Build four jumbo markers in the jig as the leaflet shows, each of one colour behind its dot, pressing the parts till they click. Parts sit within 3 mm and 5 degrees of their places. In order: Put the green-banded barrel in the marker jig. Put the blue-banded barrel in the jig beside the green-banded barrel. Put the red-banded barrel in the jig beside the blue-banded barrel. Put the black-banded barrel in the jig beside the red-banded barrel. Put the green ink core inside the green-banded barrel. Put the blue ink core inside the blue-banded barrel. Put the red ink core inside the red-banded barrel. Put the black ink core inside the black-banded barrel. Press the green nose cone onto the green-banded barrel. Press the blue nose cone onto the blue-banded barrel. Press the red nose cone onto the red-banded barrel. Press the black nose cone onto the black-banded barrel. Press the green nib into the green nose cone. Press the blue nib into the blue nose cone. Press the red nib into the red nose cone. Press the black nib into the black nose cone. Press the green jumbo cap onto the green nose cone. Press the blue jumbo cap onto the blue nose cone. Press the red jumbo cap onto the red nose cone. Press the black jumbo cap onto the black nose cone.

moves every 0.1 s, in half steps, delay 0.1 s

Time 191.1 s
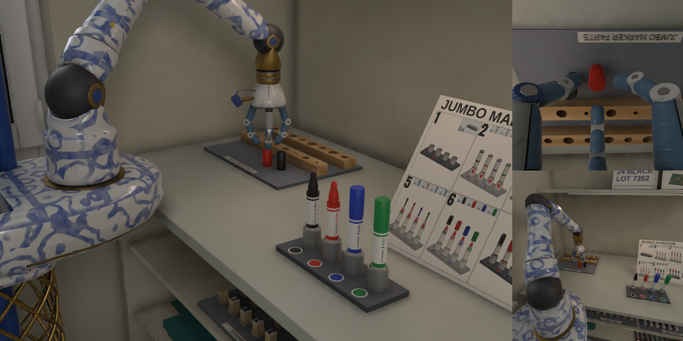C521 R507617610500600500497500600042t500471647i525515646m475514646e443509587

R501526498t500505500i496498500m503498500
Rt500505500i496498500m503498500
R500504500t500505500i496497500m503498500
Rt500505500i496497500m503498500
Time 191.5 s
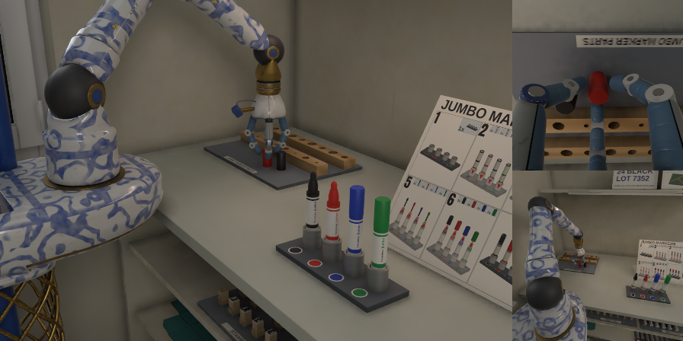C521 R507623610500600500497500600031t500478647i520512646m478512646e445511589

Rt500505500i496497500m503498500
R500498500t500505500i496498500m504498500
R500494500t500505500i496498500
R501478498t500500499i501500500m504498501
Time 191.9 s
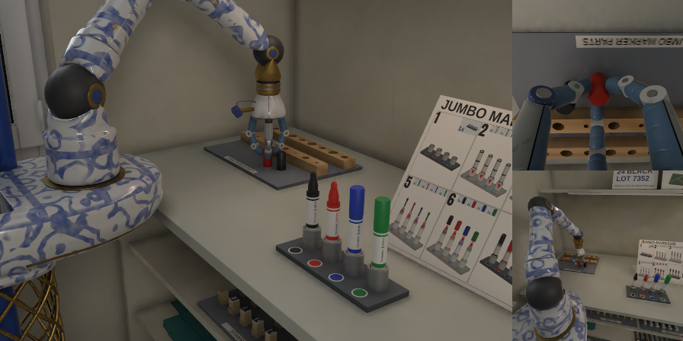C521 R507623610500600500497500600021t500484647i517510647m482510646e445511589

R501458494t500507496i491494495m508496496e485482490
R504434478t500514492i482489489m517490490e479470479
R509422458t500515493i481489489
R514426431t500515493i480489489m517490490
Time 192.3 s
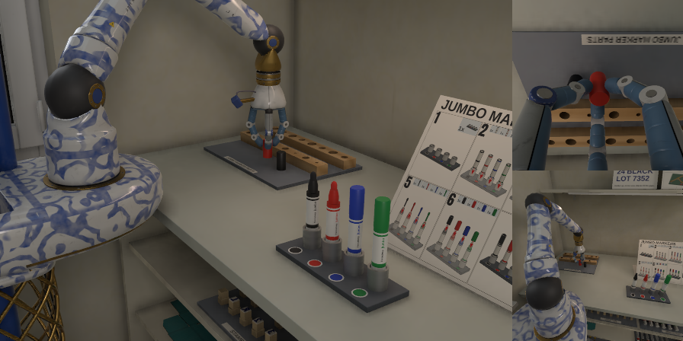C521 R508612607500600500497500600018t500485646i515509646m484509646e442504584

R519440411t500517491i479487487m519489488
R522456400t500518490i477486485m521488486
R523468393
R522476391e508480457
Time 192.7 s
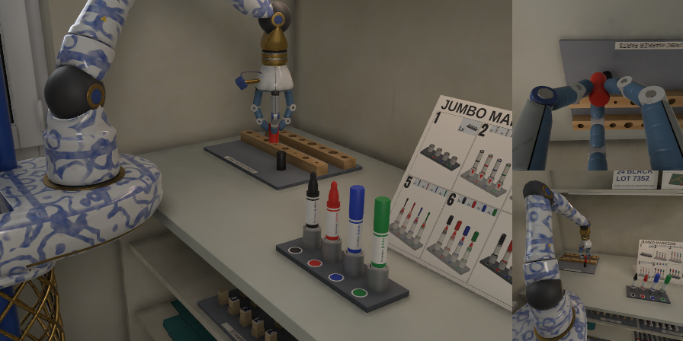C521 R512600588500600501497499600017t500486646i515509646m484509646e442497572

R523478389e509484462
R523478389t500516492i480488488m518490489e512488461
R523478389500500500500t500514493i482489489m516491491e515490460
R523480389t500513494i483490491m514492492e517494464
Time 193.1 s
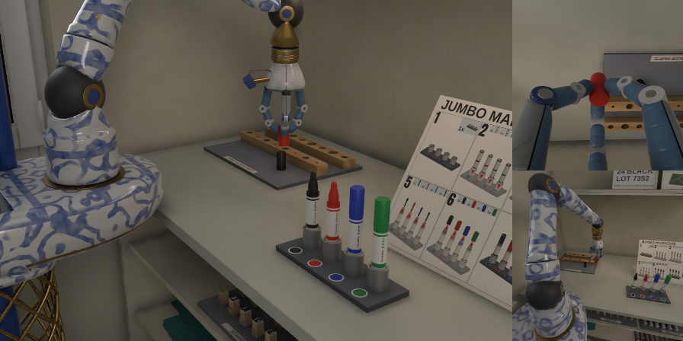C521 R515596567500600501497499600017t500486646i515509646m484509646e444494565

R523480389
R524480392
R524478392
R523478389
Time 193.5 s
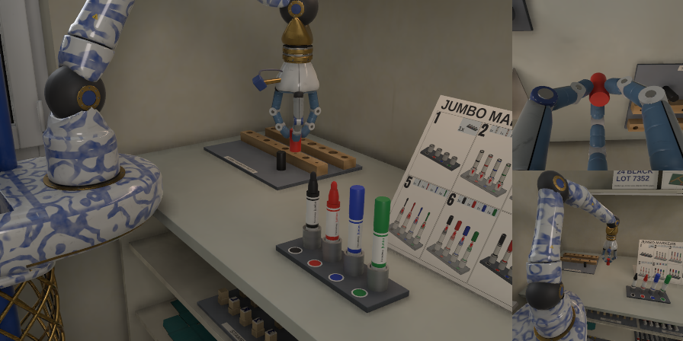C521 R520591540499600501497499600017t500486646i515509646m484509646e449494555

R523480389
R523480389e537514469
R525480390e540518468
R524480392t500514493i482488489m516491491e541520462
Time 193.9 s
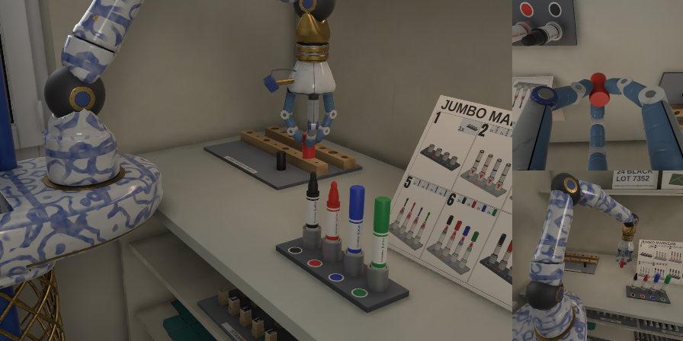C521 R524587519499600501497499600017t500486646i515509646m484509646e455495550

R522480391t500515492i480487487m518489489e542522456
R521480392t500517491i478486486m521488487e541524453
R519486402t500515492i480487488m518489489e538526454
R515500427t500517491i478486486m521489488e529522463
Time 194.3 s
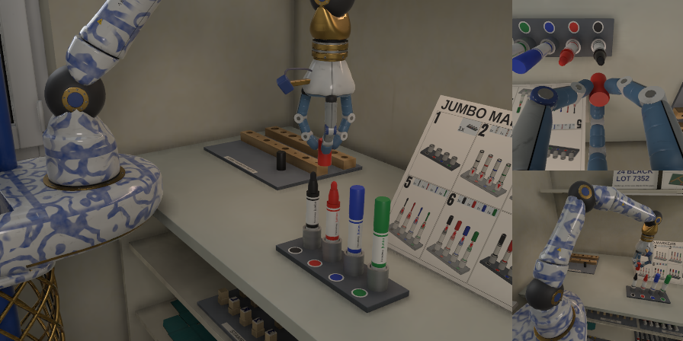C521 R529583496498600501497499600017t500486646i515509646m484509646e464500540

R509510453t500518490i477486485m522488486e520516477
R506508478499500497500t500516492i480487488m519490489e510508489
Rt500513494i484489491m515492492
hold
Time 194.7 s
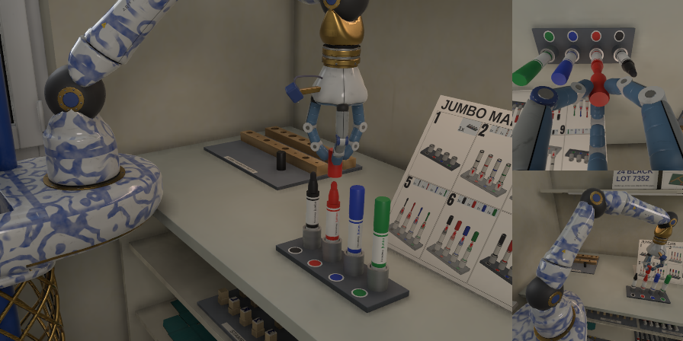C521 R531584484499600501497499600017t500486646i515509646m484509646e469504534

Ri484489490
hold
R497502501497500501500
R495506502
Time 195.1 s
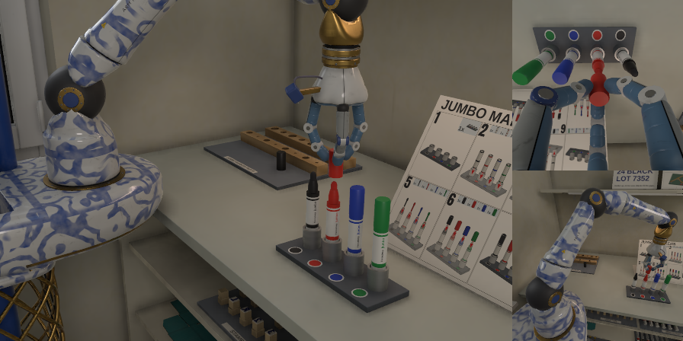C521 R531584484499600500497500600017t500485646i515509646m484509646e469504535

R497508501
R500510500
R500516500
R500524500
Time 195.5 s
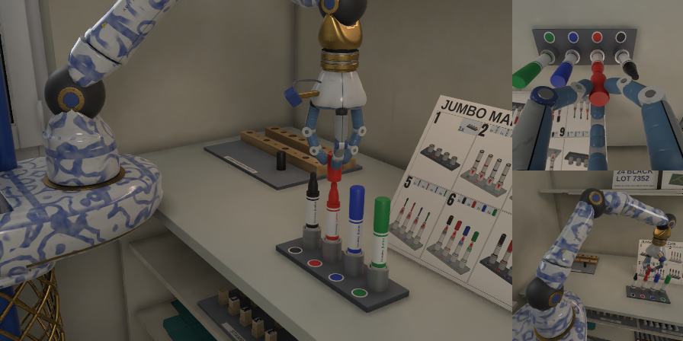C521 R530586485499600499497501600017t500485646i515509646m484509646e469504535

R500534500
R500542500
R500536500
R501526498
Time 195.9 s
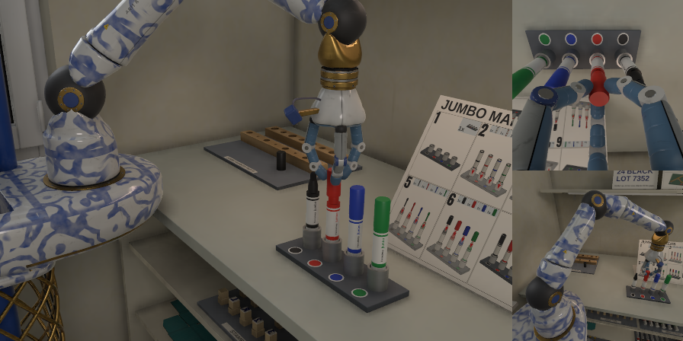C521 R530593485499600499497501600017t500485646i515509646m484509646e471506535

R500520500
R500516500
Rt500515492i481489489m517490490
Rt500517491i479488487m519488489
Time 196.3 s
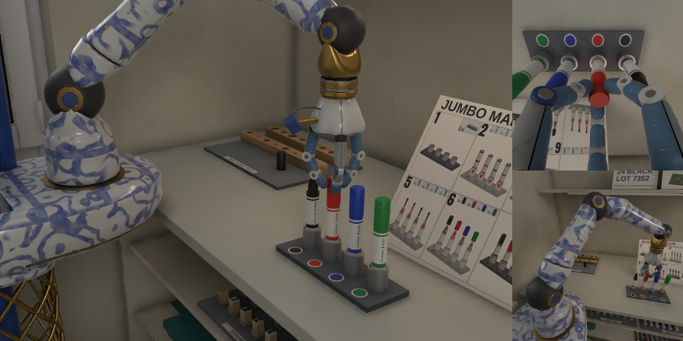C521 R530596484499600499497501600017t500486646i515509646m484509645e472507534

Rt500518490i477486485m521487487
hold
Rt500514493i483489490m516490491
R500508500t500505498i494496497m506496497
R500504500t500499500i501500500m499500500
R502502501t500499500i501500500m499500500
R502496501t500498500i501501500m499501500
R500478500t500498500i501501500m498501500
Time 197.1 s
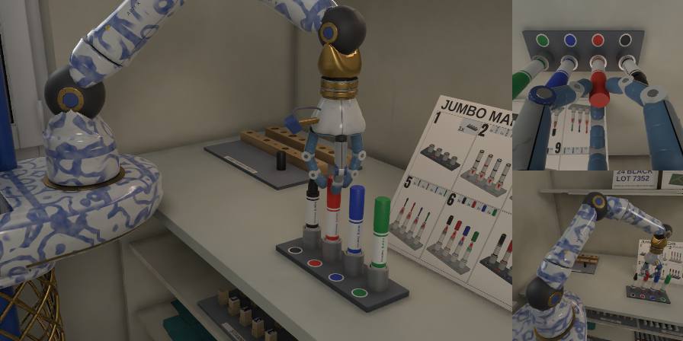C521 R530596484499600499497501600022t500484646i517510646m482510646e472507534

R498458504t500493500i504503500m495503500
R497444516t500488500i509505500m491505500e481482515
R494442535i507504500m493504501
R490458566m497502501
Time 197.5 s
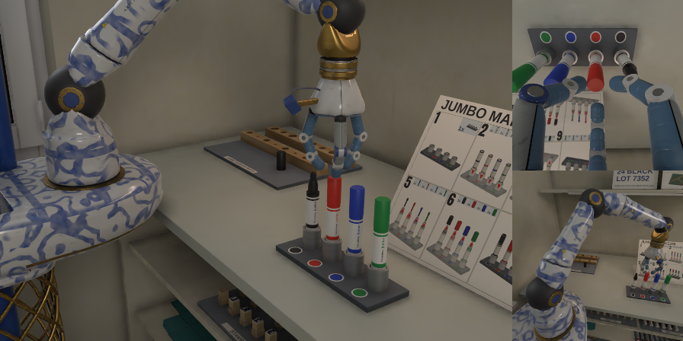C521 R530585488499600499497501600039t500473646i524514646m475514646e468503537

R487480591
R484502606
R485516608
R485522608e470488548
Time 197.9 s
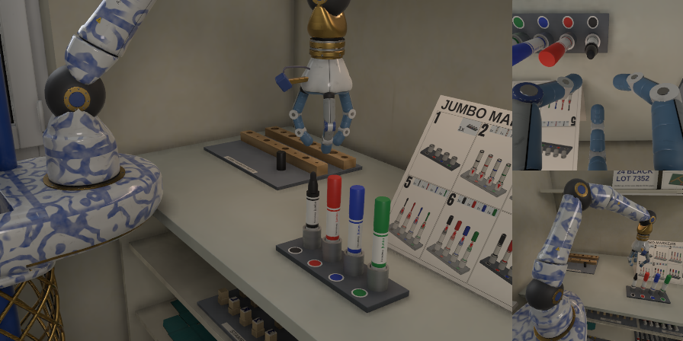C521 R527585509499600499497501600042t500471646i525515646m475514647e459497546

R484524610
R484526610
R483526608
R485524608
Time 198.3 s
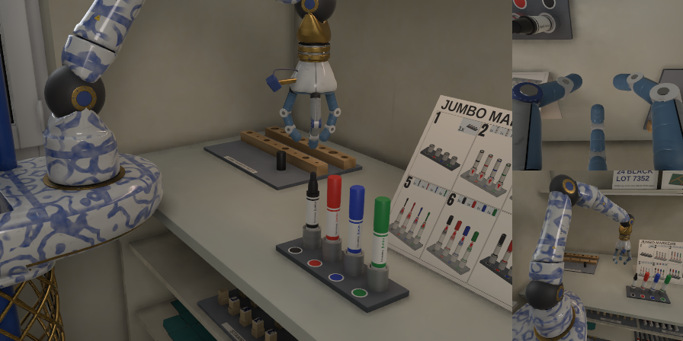C521 R525589530500600499497501600042t500471646i525515646m475514647e454496553

R485524608e483504540
R483526608e484508541
R485526608e485508540
R485524608e487510540
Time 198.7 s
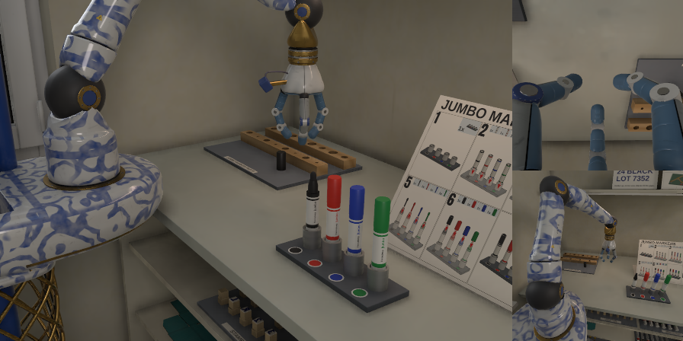C521 R522595553500600499497501600042t500471646i525515646m475514647e450496562

R485524608e489512541
R483526608e491516542
R484526606e492520543
R484530606e493524546
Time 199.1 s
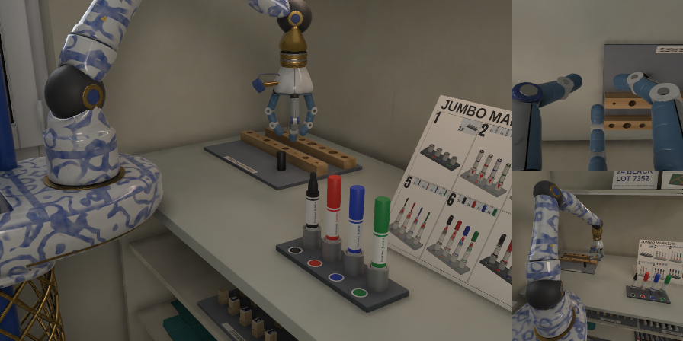C521 R519600576500600499497501600042t500471646i525515646m475514647e447499571

R485534604e497528547
R487544596e500532547
R488552583e504536542
R493550555503500499500e507530530
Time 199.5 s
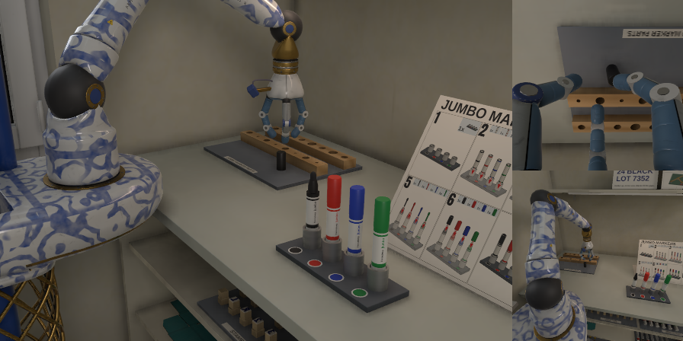C521 R516610600500600499497501600042t500471646i525515646m475514647e447507584

R496540527
R498522508
hold
hold
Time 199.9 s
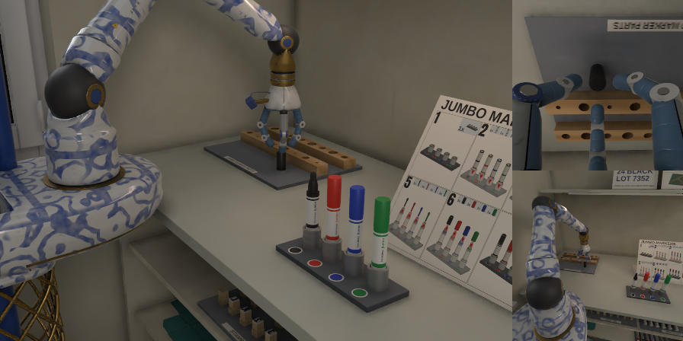C521 R516616603500600500497500600042t500471646i525515646m475514647e448510586

hold
hold
R501516498t500502500i499499500m502499500
R501532498t500505500i497498500m504498500
R502534501m504498500
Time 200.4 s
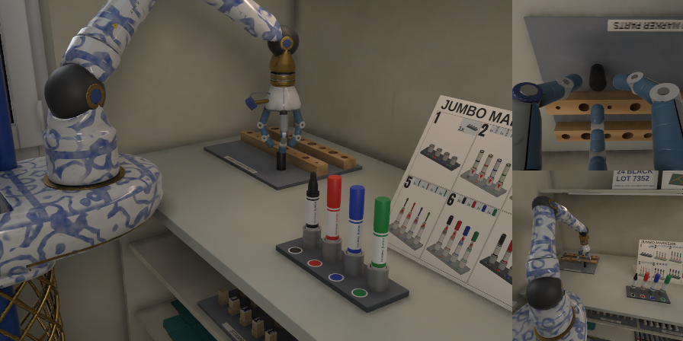C521 R516618603500600500497500600040t500472646i525514646m476514647e449511587

R500524500t500505500i497498500m504498500
R500512500t500505500i497498500m504497500
R500504500t500505500i497498500m504497500
Rt500505500i497498500m504497500
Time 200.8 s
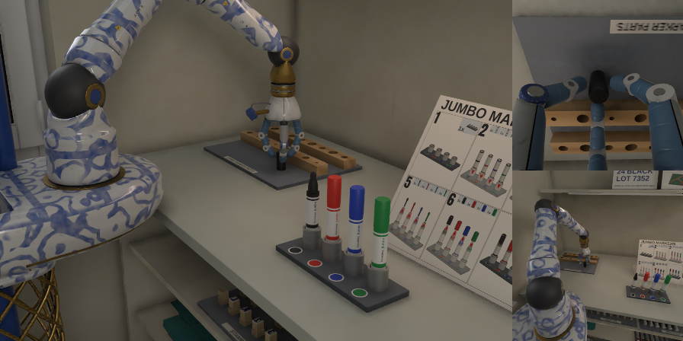C521 R516623603500600500497500600029t500479646i521512646m480511647e451513588

Rt500505500i497498500m505498500
Rt500505500i497498500m505498500
R499496497t500505500i496498500m505498500
R500480496t500503498i495497498m505497497
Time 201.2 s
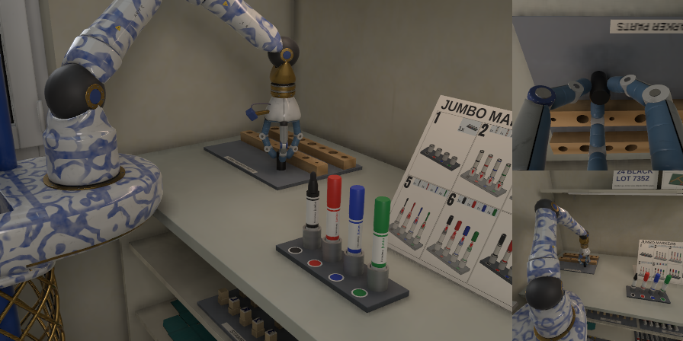C521 R516623603500600500497500600021t500483647i519511647m484509647e451513588

R500460487t500510494i486492492m514491491
R504444460t500516490i478487486m522487485
R506438432t500518490i477487485m523487484e487460463
R509446409t500517491m523489485e491460455
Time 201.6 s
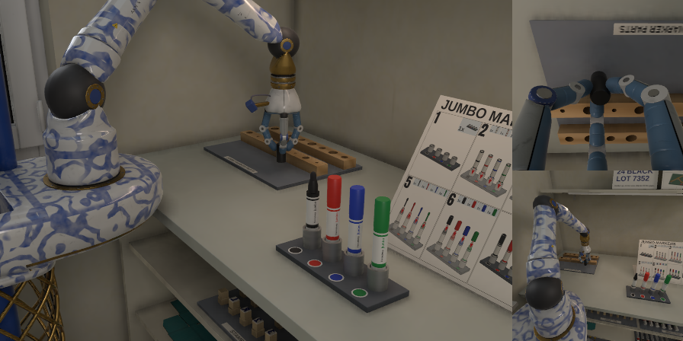C521 R516615599500600500497500600017t500485645i517510646m486507646e449508584

R508456397e498464450
R510464389t500516491e500470449
R511466390e504474451
R510466392e505478453
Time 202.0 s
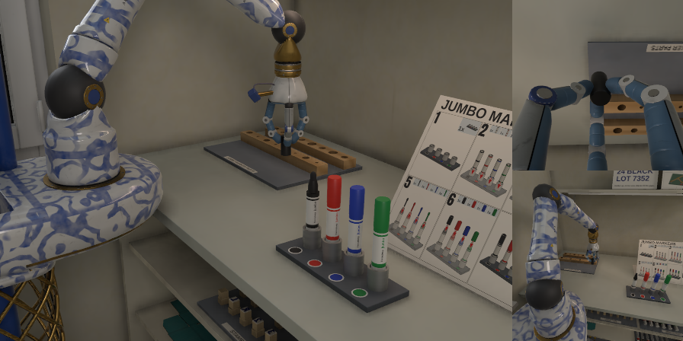C521 R518605578500600501497499600017t500486645i517510646m486507646e447500573

R511466390e505480453
R510466389e507484454
R509466391500500500500e508486457
R510466392
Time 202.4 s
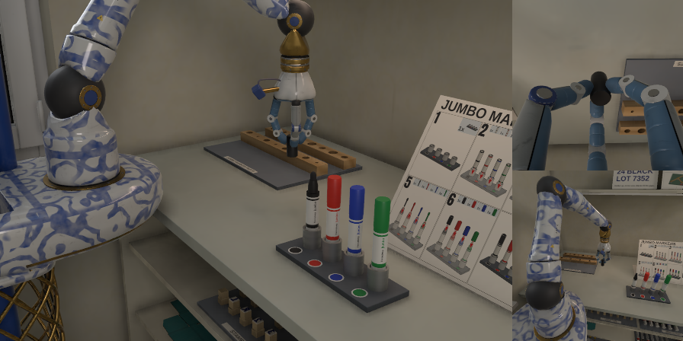C521 R519597552500600501497499600017t500486645i517510646m486507646e449495560

R510466392
R510466392
R509468391i477487486m523490486
R510468389
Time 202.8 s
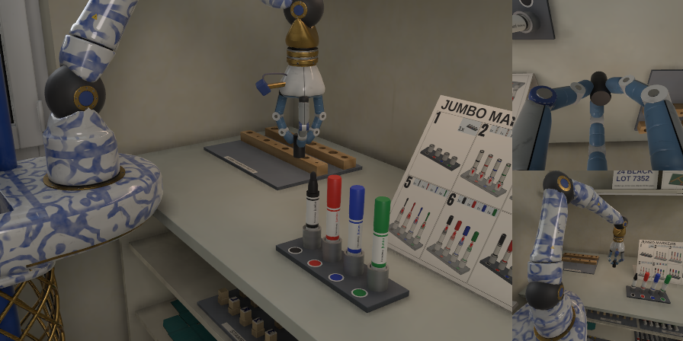C521 R521591531500600501497499600017t500486645i517510646m486507646e450494554

R510466392
R511470396e528512469
R508476406e529514472
R505490429e525512476
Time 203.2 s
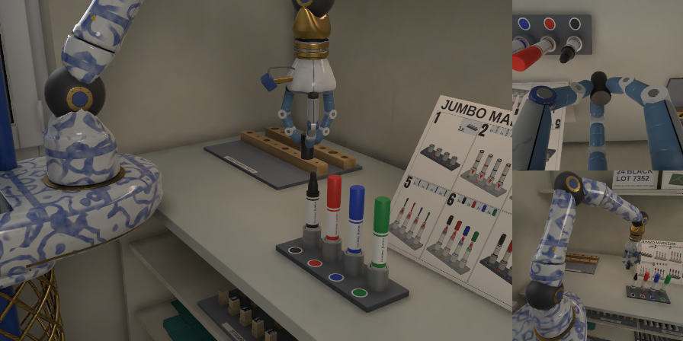C521 R522584508499600501497499600017t500486645i517510646m486507646e455495545

R504504455
R503508479
hold
hold
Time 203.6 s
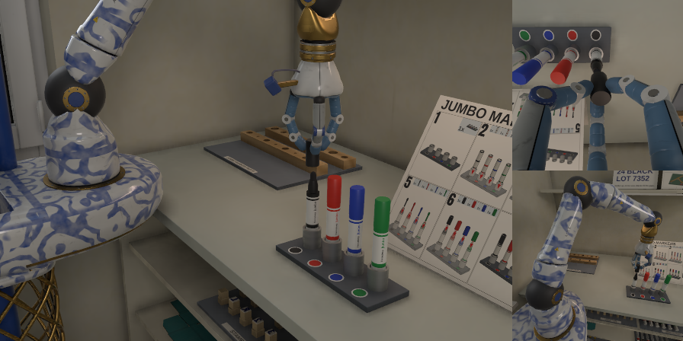C521 R523584497499600501497499600017t500486645i517510646m486507646e460497542

Rt500515492m523491486
hold
R501502498502500501500
R502506496
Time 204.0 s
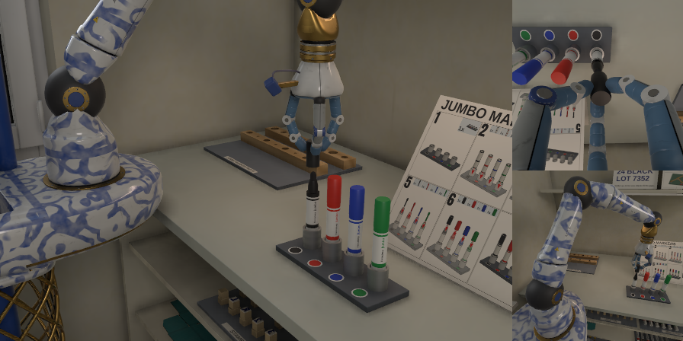C521 R523584497499600500497500600017t500486645i517509646m486508646e459497542

R502508496502500501500
R500510500
R499516502
R500526500
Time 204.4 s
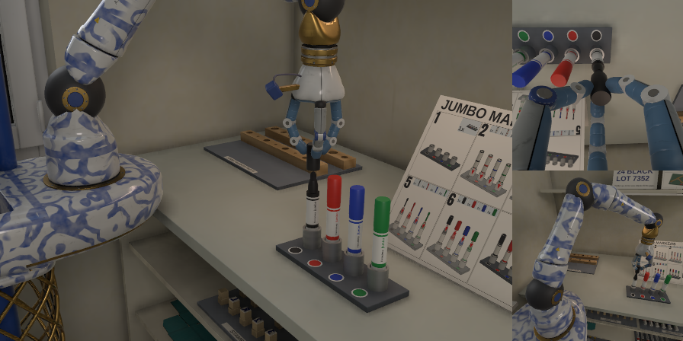C521 R523585497499600502497498600017t500486645i517509646m486508646e461498541

R500536500
R501542498
R500536500
R500526500i476488485m523491486
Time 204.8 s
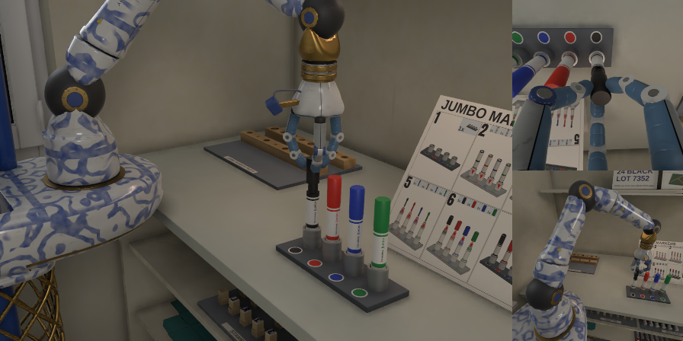C521 R523592497498600502497498600017t500486645i517509646m486508646e463500541

R500518500
R500514500
R502512501
hold
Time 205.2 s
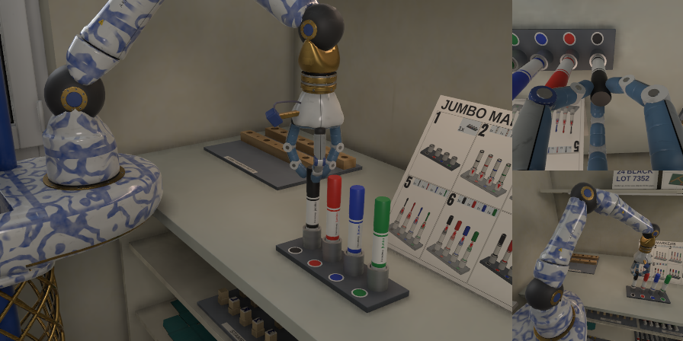C521 R523596497499600502497498600016t500486645i517510645m487508645e465501541

R500510500
hold
Rt500511495i481491491m518493491
R499506502t500504498i493497497m506498497
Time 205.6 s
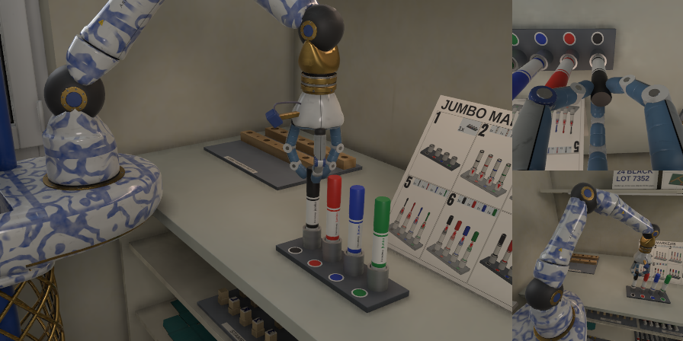C521 R524596497499600502497498600017t500486645i517510645m487508645e465501541

R499504502t500499500i500500501m499500500
R500500500t500499500i501500500m499500500
R500496500t500498500i501500500m499500500
R500482500t500498500i501501499m499501500
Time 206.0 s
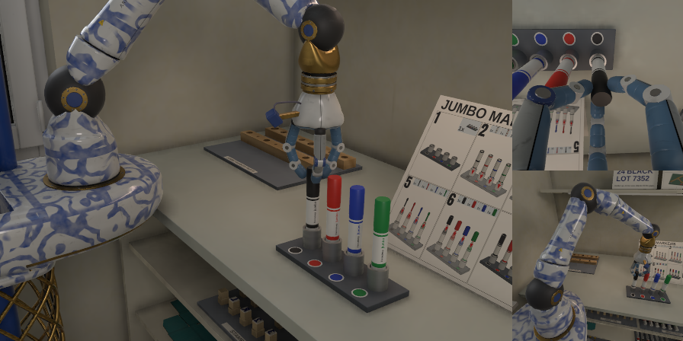C521 R524596497499600502497498600021t500485645i519511646m485509646e464501541

R499464502t500492500i505503500m495504500
R497442501t500486501i511506500m489507500e482486505
R495426502t500482501i514508501m485509501e473482505
R481418506t500481501i516509501m483509501e460474500
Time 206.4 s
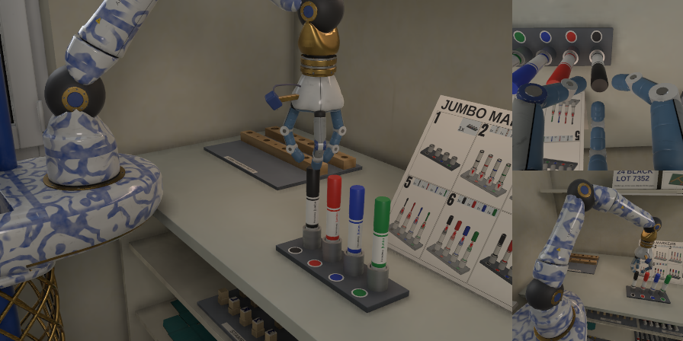C521 R523587497499600502497498600039t500473646i526515646m478513646e462499541

R464418509i510506500e446466501
R451430514t500493500i504503500m493504500
R445448518
R453466515
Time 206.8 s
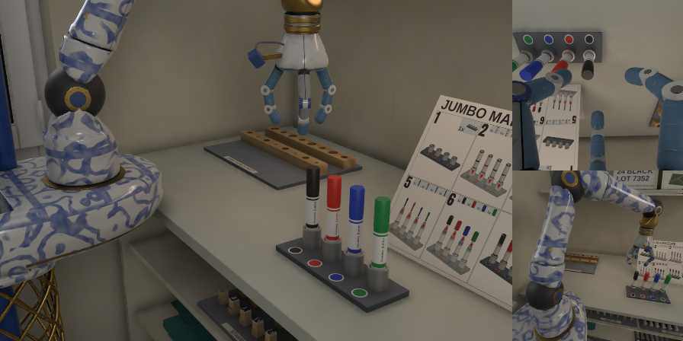C521 R515571499499600502497498600069t500458646i538522646m464521647e450492541

R465480512
R481490506
hold
hold
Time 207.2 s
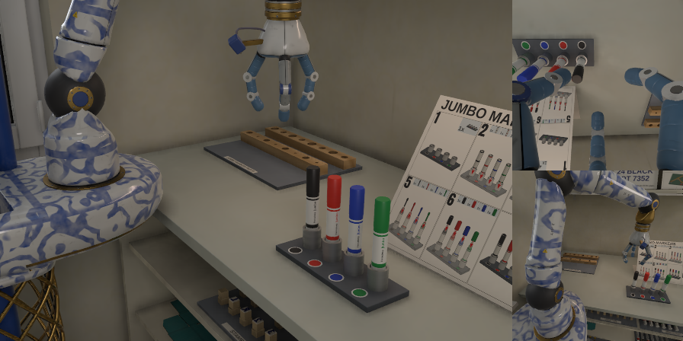C521 R509567502499600502497498600070t500457646i537522647m463522647e440487540

hold
hold
hold
hold
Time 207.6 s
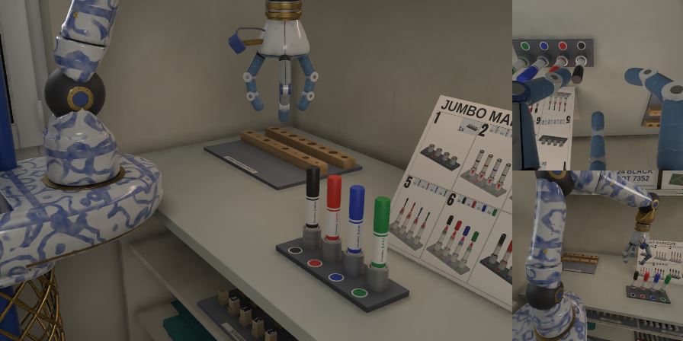C521 R509567502499600502497498600070t500457646i537522647m463522647e441487540

hold
hold
hold
hold
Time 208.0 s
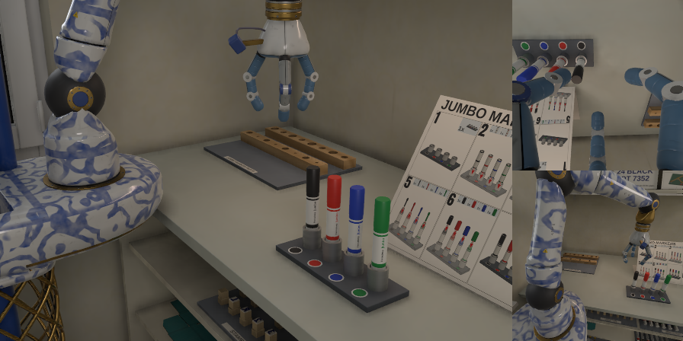C521 R509567502499600502497498600070t500457646i537522647m463522647e441487540

done
